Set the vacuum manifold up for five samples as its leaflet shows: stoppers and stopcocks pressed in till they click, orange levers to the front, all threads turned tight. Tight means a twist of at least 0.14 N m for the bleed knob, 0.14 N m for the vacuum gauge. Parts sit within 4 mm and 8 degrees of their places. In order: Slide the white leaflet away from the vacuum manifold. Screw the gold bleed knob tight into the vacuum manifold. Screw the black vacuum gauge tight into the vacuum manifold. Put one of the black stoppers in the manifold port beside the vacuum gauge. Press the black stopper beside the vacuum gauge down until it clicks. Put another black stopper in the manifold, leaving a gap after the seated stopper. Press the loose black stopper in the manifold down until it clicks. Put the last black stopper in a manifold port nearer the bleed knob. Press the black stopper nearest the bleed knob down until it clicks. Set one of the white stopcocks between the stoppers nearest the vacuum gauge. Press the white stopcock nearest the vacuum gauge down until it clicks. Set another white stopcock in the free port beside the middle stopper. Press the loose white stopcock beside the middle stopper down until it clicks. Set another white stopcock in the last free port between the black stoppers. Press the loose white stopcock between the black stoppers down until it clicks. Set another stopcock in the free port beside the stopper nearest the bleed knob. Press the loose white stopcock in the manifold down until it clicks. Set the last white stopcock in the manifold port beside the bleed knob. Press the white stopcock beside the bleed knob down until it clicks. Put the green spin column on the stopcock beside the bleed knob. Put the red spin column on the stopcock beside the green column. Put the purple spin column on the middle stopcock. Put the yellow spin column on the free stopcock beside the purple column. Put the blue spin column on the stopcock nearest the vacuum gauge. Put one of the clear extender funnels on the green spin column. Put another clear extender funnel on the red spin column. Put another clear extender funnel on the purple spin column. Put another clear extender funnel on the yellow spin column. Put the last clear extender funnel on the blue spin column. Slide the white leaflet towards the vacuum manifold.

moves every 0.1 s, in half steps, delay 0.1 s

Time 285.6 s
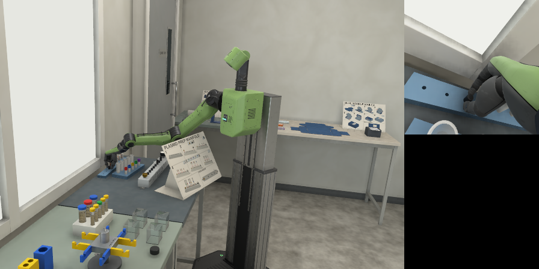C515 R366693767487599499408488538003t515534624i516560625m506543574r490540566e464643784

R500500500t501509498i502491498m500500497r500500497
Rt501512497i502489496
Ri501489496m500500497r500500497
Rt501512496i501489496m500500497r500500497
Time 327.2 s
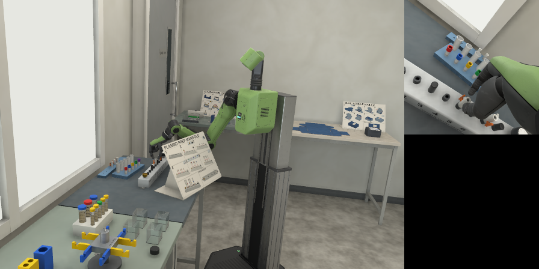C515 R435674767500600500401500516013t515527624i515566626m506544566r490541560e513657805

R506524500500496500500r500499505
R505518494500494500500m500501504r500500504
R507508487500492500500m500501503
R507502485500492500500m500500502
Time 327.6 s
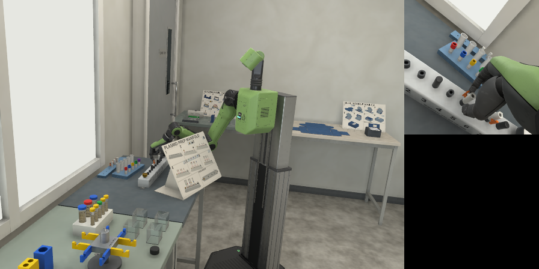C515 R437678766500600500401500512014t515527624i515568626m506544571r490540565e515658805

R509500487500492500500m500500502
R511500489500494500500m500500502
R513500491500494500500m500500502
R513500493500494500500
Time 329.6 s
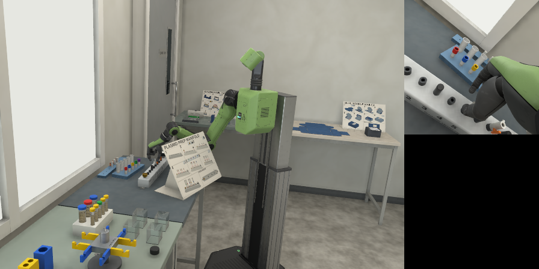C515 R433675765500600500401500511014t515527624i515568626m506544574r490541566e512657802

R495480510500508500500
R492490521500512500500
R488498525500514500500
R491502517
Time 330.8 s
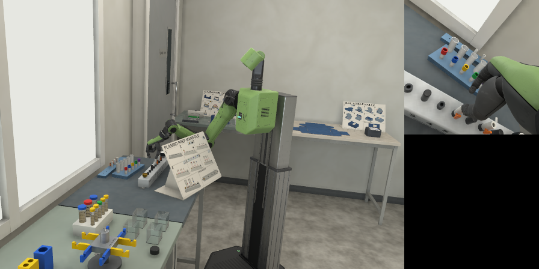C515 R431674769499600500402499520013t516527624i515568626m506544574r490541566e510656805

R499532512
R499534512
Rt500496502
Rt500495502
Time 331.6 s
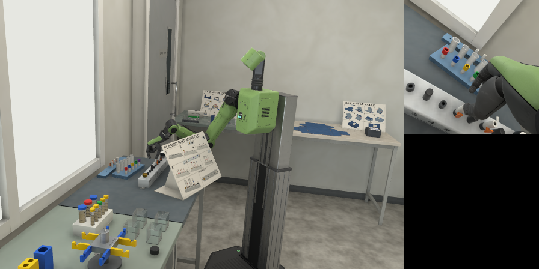C515 R431674768500600500402500520013t514529623i515570626m506544574r490541566e510656804

R495496506t502485503
R497486506502504500500t502486502
R492480527500514502500t501497500
R486486549500526502500t500505499
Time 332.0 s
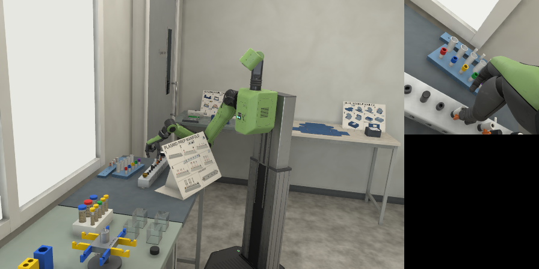C515 R430672771500600500403500524028t516515626i515571626m506544574r490541566e508655805

R483494562500532500500t499507499
R481496562500534500500
R483494560500536500500t499503499
R485494559500536500500
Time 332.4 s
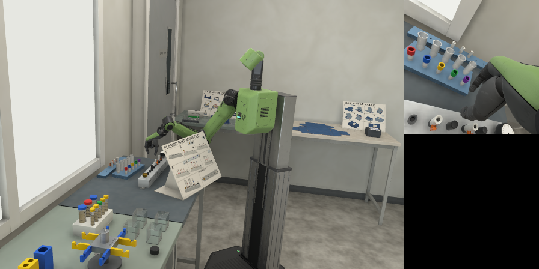C515 R426671783500600500412500548021t515522625i515571626m506544574r490541566e504650812

R485494559502534500500
R485494557502534500500
R485496555500534500500
R485496555500536500500
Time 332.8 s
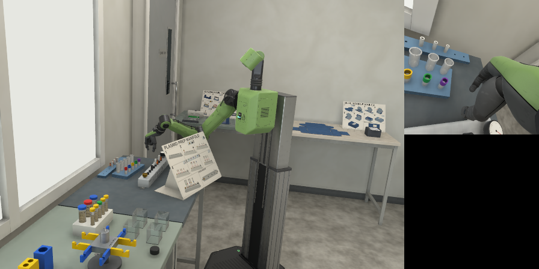C515 R423670795501600500427500568020t515523624i515571626m506544574r490541566e500646816

R485494555500536500500
R486494553500534500500
R486496553500534500500
R487494555500534500500
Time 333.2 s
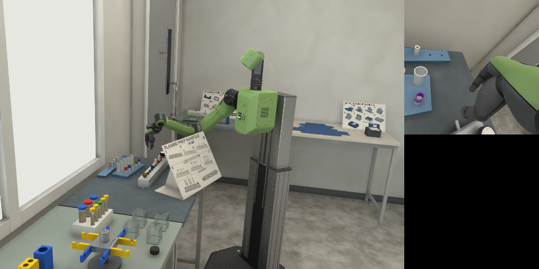C515 R419669807501600500447500585020t515523624i515571626m506544574r490541566e496642818

R487494555500534500500
R485494555500534500500
R485496559500534500500
R483496562500534500500
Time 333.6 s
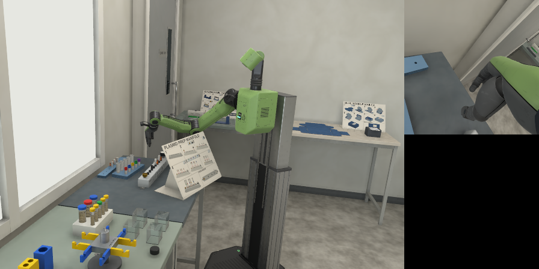C515 R416668819501600500471500596020t515522624i515571626m506544574r490541566e491637819

R482494568500534502500
R483494566500530502500
R492496543500518500500
R499498516
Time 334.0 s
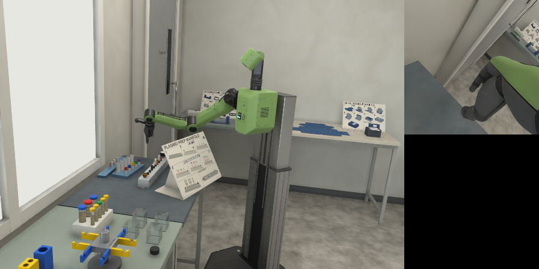C515 R413667831501600499492501600020t515523624i515571626m506544574r490541566e487631820

hold
hold
hold
hold
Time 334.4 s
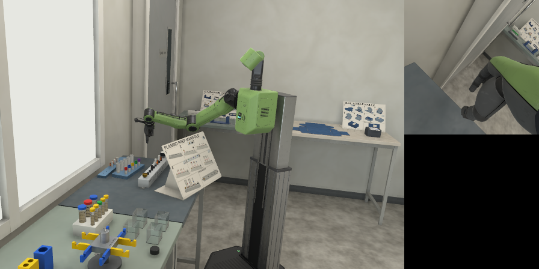C515 R413667831501600500492500600020t515523624i515571626m506544574r490541566e487631820

B504500505
B517500519
R498500496 B533501539
R491504491 B545503558
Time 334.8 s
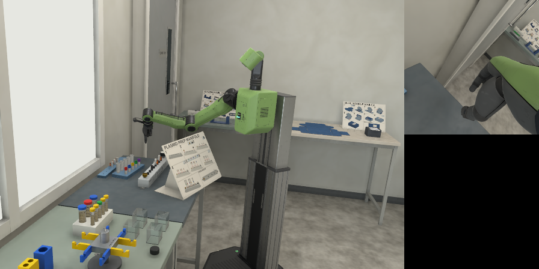C515 R405666822500600499487501599020t515523624i515571626m506544574r490541566e478631812

B549503563
B545503555
B532502541
B515501521
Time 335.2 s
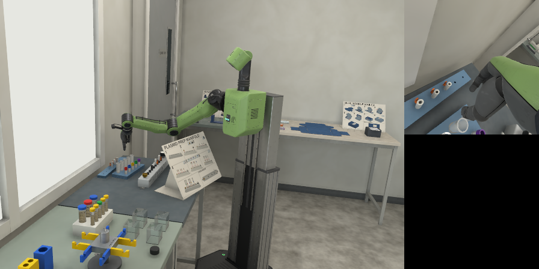C515 R380667780501600500472500596020t515522624i515571626m506544574r490541566e456631785

hold
R505496509
hold
hold
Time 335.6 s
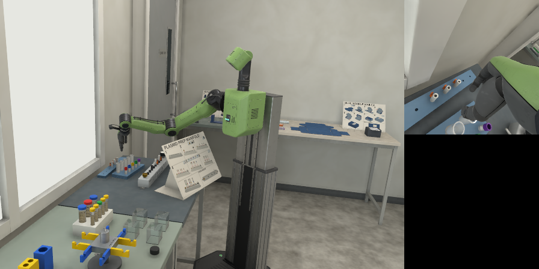C515 R380667780501600500471500596020t515522624i515571626m506544574r490541566e455631784

hold
hold
hold
hold
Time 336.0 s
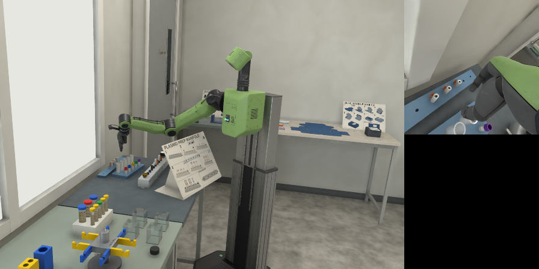C515 R380667780501600500471500596020t515522624i515571626m506544574r490541566e455631784

hold
R490514513500502500500
R482526530500504500500
R474538545
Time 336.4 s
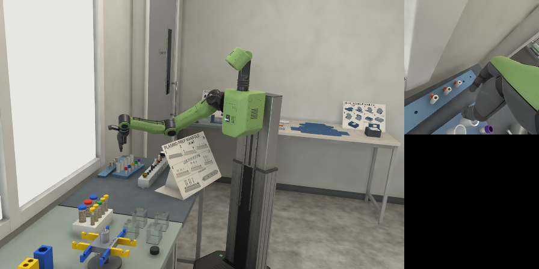C515 R378670783501600500473500596020t515522624i515571626m506544574r490541566e455630784

R471544553500500500500
R472544551500496500500
R474540545500492502500
R479532538500490502500
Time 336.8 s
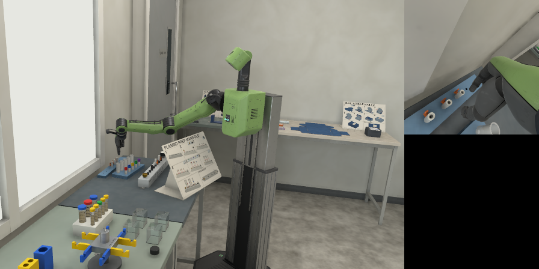C515 R372679794501600500470501595020t515522624i515571626m506544574r490541566e453628784

R484524530500490502500
R490514517
hold
hold
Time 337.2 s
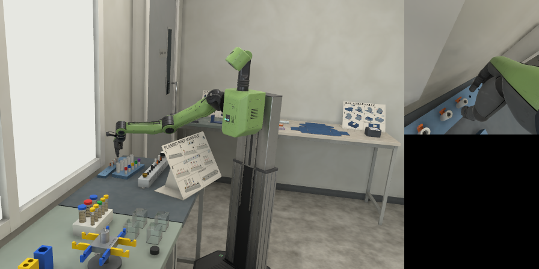C515 R370682798501600500466501594020t515522624i515571626m506544574r490541566e452627784

hold
R502514500500494500500t500503500i500495500
R502530498500490500500t500511500i500487500
R502532498500490500500t500511500i500487500
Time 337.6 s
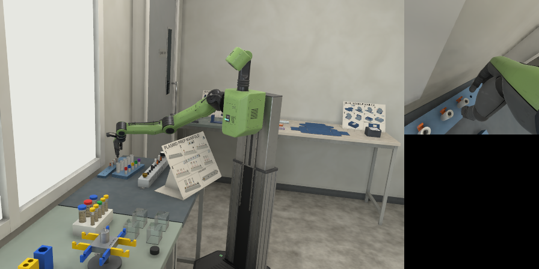C515 R370685798501600500463500593014t515526624i515566626m506544574r490541566e453628784

R500524498500494500500t500511500i500492499
R500514500500496500500t500501500i501495499
Rt501505498i502492497m500500498r500500499
Rt501509497i502487496m500500497r500500497
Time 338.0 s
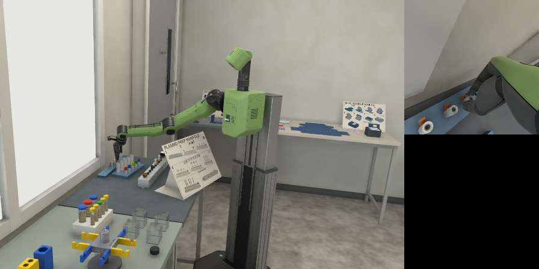C515 R370689798501600500459500591002t515533624i516557625m506544574r490541566e453629783

Rt501512496i502488496m500500497
Rm500500497r500500497
Rm500500497r500500497
Rm500500497
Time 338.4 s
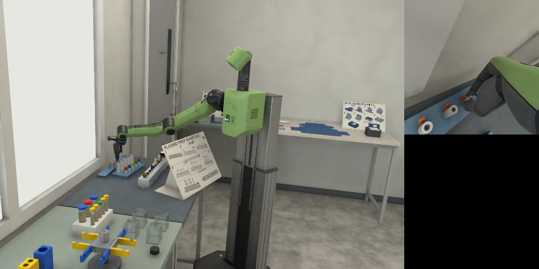C515 R370689798501600500459500591001t515534624i517556625m506544570r490541562e453629784

R500498498500502500500m500500497r500500497
R500484498500506500500
R500468496500510500500m500500497r500501497
R505456489500512500500
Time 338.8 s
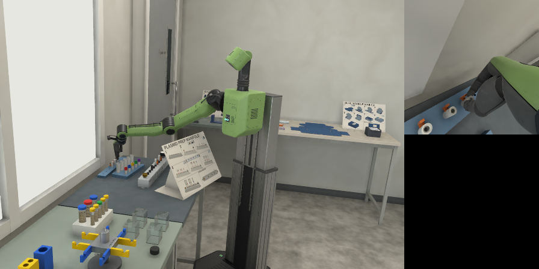C515 R370686797501600500463500593001t515534624i517556625m506544567r490541558e453628784

R511452479500512500500t502510497m500500497r500501498
R516442472500512500500
R519432464500512500500
R521426460500510498500m500501498r500501499
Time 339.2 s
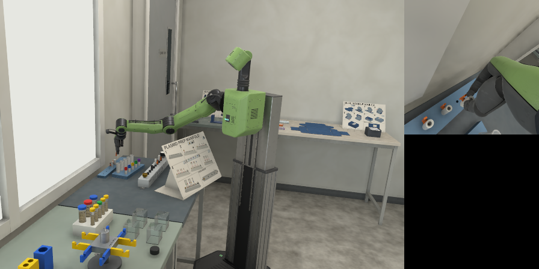C515 R373673791500600500472500596001t515534624i517556625m506544564r490542557e453628784

R523426461
R521430462500500500500
R516440468500496500500
R510464481
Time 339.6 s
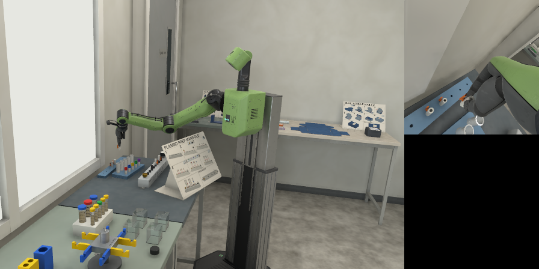C515 R377659783500600500472500596001t515534624i517556625m506545562r490543556e452627785

hold
hold
R498500500
Rt503511496 B499500501
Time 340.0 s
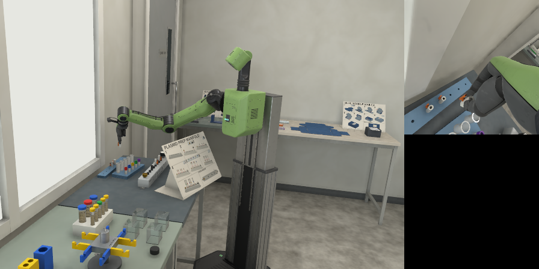C515 R377657783501600500472500596001t515534624i517556625m506545562r490543556e452626785

B491500507
B477500519
R506498503 B461499535
B450497550
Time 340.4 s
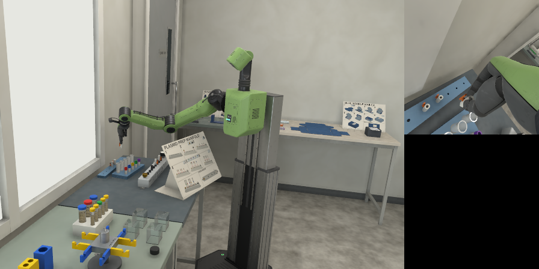C515 R382658783501600500469500595001t516535623i517556625m506545562r490543556e457626787

R508494499 B445496555
B446496552
B453496544
R496504501 B466497532
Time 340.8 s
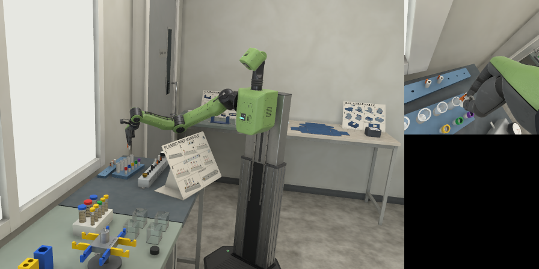C515 R396657774500600500457500590001t516535623i517556625m506545562r490543556e469626788

B481498518
R494502498 B490498499
B485498479
B474499462
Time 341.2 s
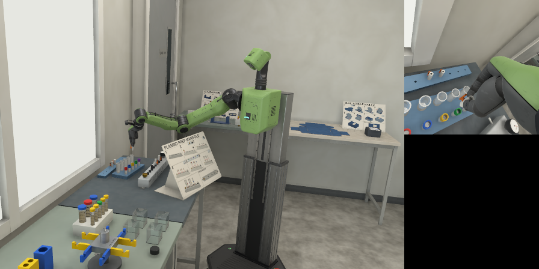C515 R399657776501600501455500589001t516535623i517556625m506545562r490543556e473626792

R505496512 B469499457
Rt501510497 B476499466
B489498483
R494504480
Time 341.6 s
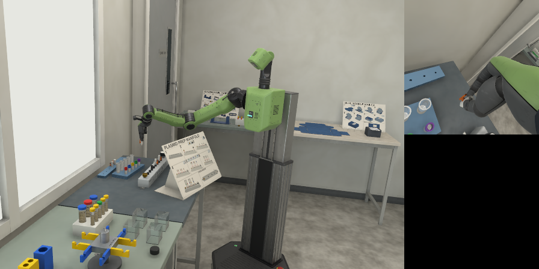C515 R409656805500600499464501593001t516535623i517556625m506545562r490543556e482626810

hold
hold
hold
hold
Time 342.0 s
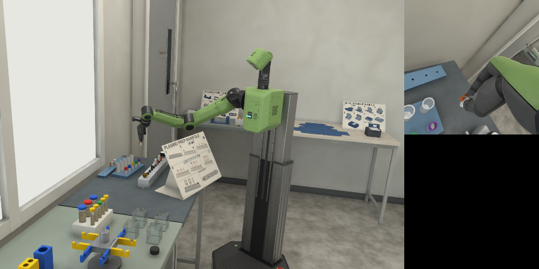C515 R407657801501600500464500593001t516534623i517556625m506545562r490543556e481626809

hold
hold
R498502498
hold
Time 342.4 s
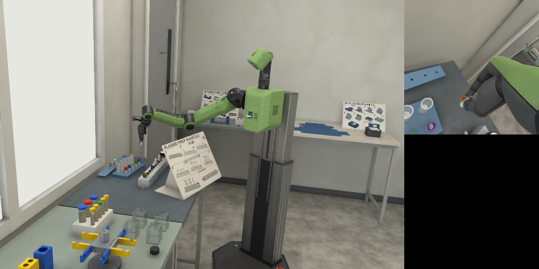C515 R407657801501600500464500593001t516534623i517556625m506545562r490543556e481626809

R505498497500496500500 B500500500
R515500479502486500500
R522504464505476503500
R524504464505470503500
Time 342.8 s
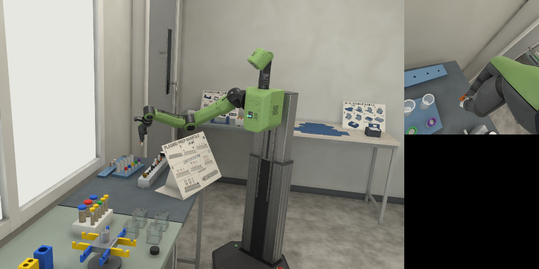C515 R410657797500600502455498589001t516534623i517556625m506545562r490543556e483629811

R521502470507468504500
R518502473507466506500
R516504475507466506500
R514504474507468506500
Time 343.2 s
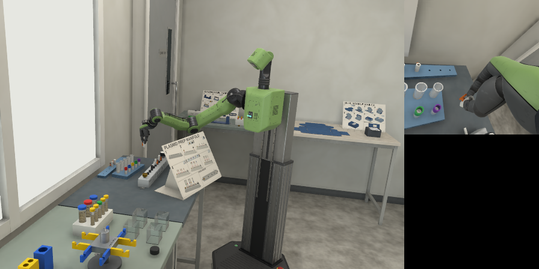C515 R414658792495600507435491575001t516534623i517556625m506545562r490543556e488633815

R516504475507468508500
R516502475507468508500
R516502475507468508500
R518502473506468510500
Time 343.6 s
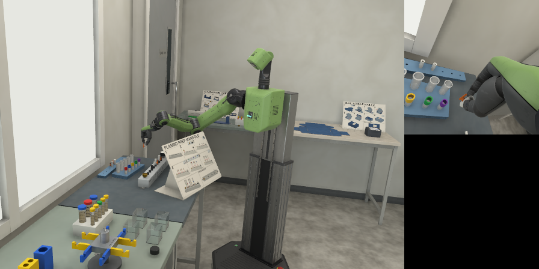C515 R417659787487599510419484557001t516534623i517556625m506545562r490543556e492636820

R518504471504468509500
R521504470504468509500
R524506464503468507500
R533508452502468502500
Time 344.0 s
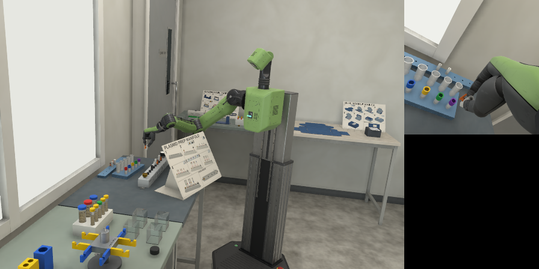C515 R421659780479597509409477535001t516534623i517556625m506545562r490543556e497638825

R538514437497474493500
R542520429494488482500
R539526431493498474500
R534536438494502472500
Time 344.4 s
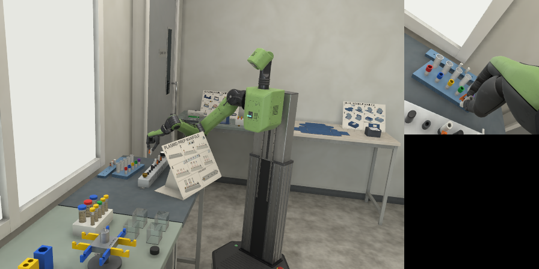C515 R430663767488599504404488525001t516534623i517556625m506545562r490543556e500645815

R525544450495502476500
R517546471497498487500
R509538486497496493500
R505522495
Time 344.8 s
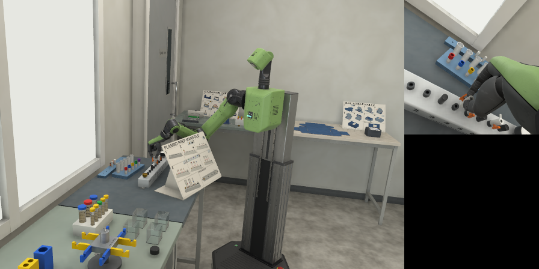C515 R434672759500600501403500525001t516535623i517556625m506545562r490543556e502649807

R500506498
hold
hold
R496500499
R494500499
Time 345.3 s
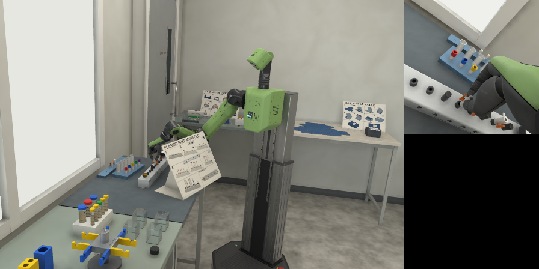C515 R434673759501600500403501524001t516534623i517556625m506545562r490543556e503650807

R496504499
R498506500500498500500
R500508500
R500510500500498500500
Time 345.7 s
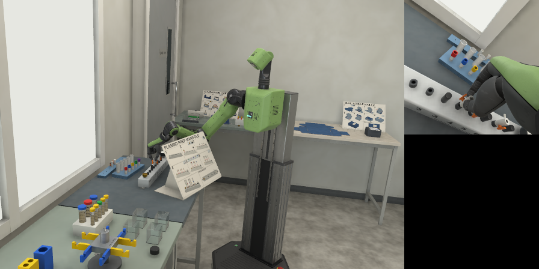C515 R433674759501600501403501524001t516535623i517556625m506545562r490543556e503650807

R502510498500496500500
R503508497
hold
hold
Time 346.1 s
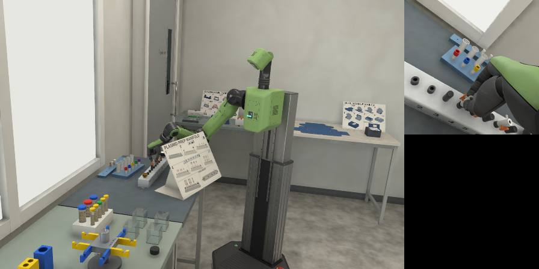C515 R433676759501600500402501522001t516534623i517556625m506545562r490543556e503650807

hold
R502502500t501505499i500494498
Rt500501500i500499500
Rt500499500i500502500
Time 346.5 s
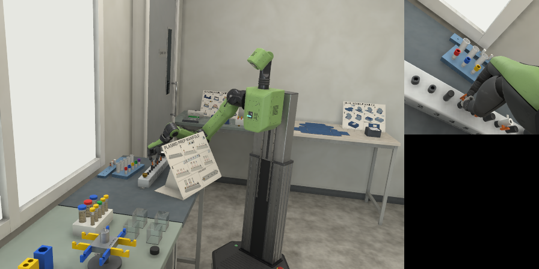C515 R433676759501600500402501522002t516533624i516557625m506545562r490543556e504650807

Rt500498500i500503500
R500490498t500496500i500504500
R500482498500502500500t500494500i499508500m500500502r500499502
R502486500i499508500m500497504r500499505
